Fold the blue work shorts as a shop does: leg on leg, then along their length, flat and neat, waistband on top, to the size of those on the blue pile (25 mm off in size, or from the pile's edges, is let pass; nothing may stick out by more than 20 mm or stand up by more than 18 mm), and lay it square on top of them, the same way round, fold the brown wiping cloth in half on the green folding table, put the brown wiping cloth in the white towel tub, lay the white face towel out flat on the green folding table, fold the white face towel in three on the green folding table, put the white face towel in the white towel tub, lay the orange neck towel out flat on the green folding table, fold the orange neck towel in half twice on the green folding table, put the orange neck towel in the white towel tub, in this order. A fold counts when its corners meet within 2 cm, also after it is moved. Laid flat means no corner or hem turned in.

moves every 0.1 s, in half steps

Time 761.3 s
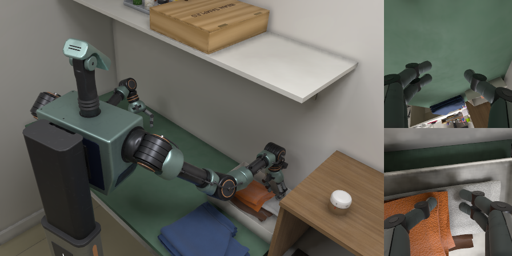C535 R605795549516599500565489425034t500474645i512525647m488525647e535737497 L450778644537586465591473531051t500534645i512467647m488466647e393742594

hold
hold
hold
R500496496
hold
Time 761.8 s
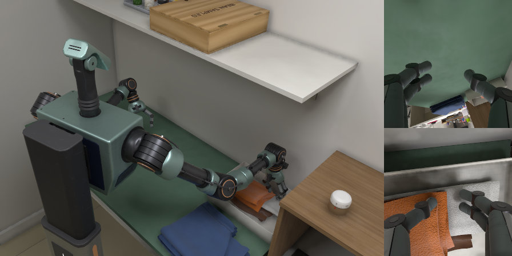C535 R606795549516599500565489425034t500474645i512525647m488525647e535737497 L450778644537586465591473531051t500534645i512467647m488466647e393742594

R500496496
R500496496
Rt500500501
hold
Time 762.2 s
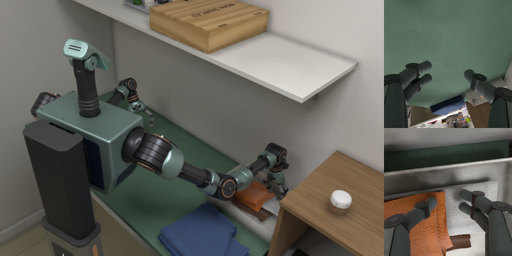C535 R606795548516599500565489425034t500474645i512525647m488525647e535737497 L450778644537586465591473531051t500534645i512467647m488466647e393742594

hold
R498498498
hold
R498496498
R498492498t500500499
R500490498
R500488498
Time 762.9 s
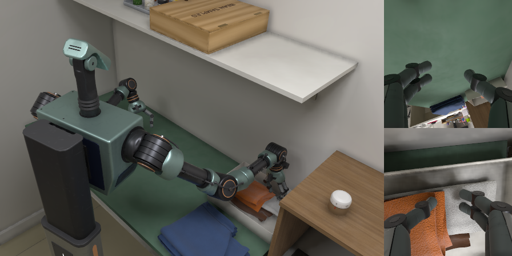C535 R606794548516599500565489425034t500474646i512525647m488525647e535737497 L450778644537586465591473531051t500534645i512467647m488466647e393742594

R498486498
R498484498
R498480498
R498478498
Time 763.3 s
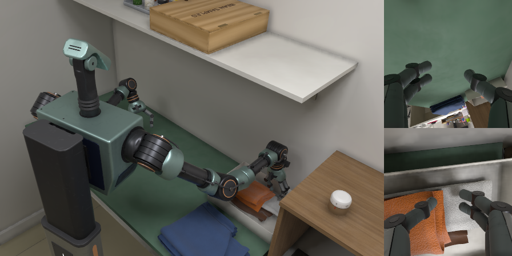C535 R607791548516599500565489425034t500474645i512525647m488525647e536736496 L450778644537586465591473531051t500534645i512467647m488466647e393742594

R498484498
hold
hold
R500498500502500498500
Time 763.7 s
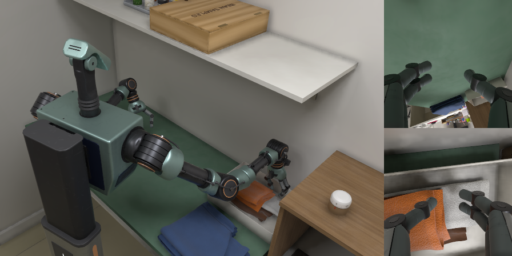C535 R607789548517599500565489425034t500474645i512525647m488525647e536736496 L450778644537586465591473531051t500534645i512467647m488466647e393742594

R502498502
R504498502504500496500
R506498504506500494500
R508500504506500494500
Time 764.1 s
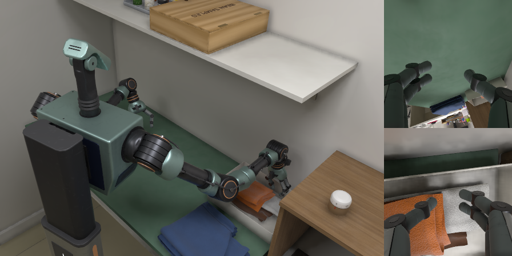C535 R608790549519598503565490425034t500474645i512525647m488525647e536736495 L450778644537586465591473531051t500534645i512467647m488466647e393742594

R506502502506498494500
R504506502504498494500
R502508500504500494500
R500506500
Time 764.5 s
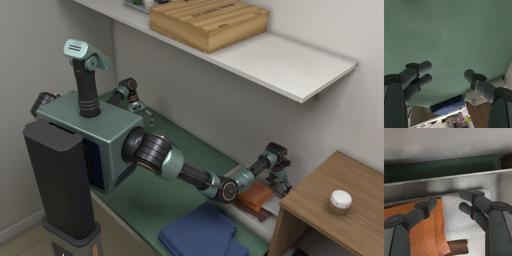C535 R610792550523597507565489425034t500474645i512525647m488525647e536737494 L450778644537586465591473531051t500534645i512467647m488466647e393742594

R500504500502500498500
R500506500
R498508496
R500506496
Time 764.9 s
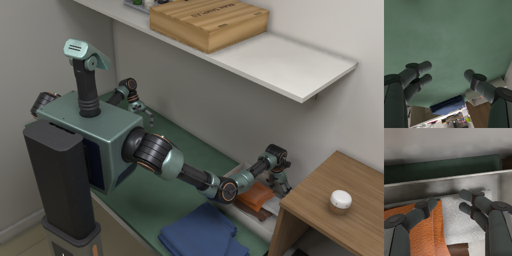C535 R610793550524597507565490425034t500474645i512525647m488525647e535738493 L450778644537586465591473531051t500534645i512467647m488466647e393742594

R500506496
R498506498
R498508498
R498506498
